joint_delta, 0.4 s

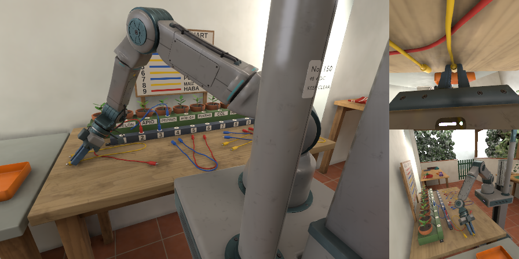R joints -45 55 -10 88 79 48 53, 465 514 16, -19 69 -70, -96 -27 -1, 12. Torso joints 508. Base. Camera -228 299 367, 88 -30 -36, -32 -95 1

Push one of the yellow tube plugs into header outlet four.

R499492497502495501506488 B500500500
